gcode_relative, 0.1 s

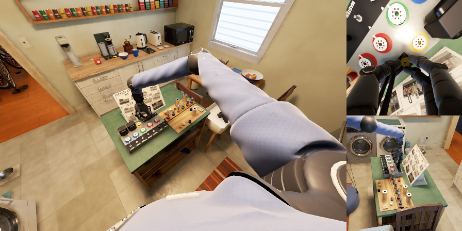R 841 37 929, 0 0 -100, 45 89 0, 10, tips 0 -19 176, 15 18 177, -15 8 177. Base. Head -17 49. Camera 149 -10 1717, 62 -20 -76, -29 -96 1

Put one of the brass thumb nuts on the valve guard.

G91 G1 X-0.6 Y0.0 Z-0.1 A0.2 B0.1 C-7.7 S0.0
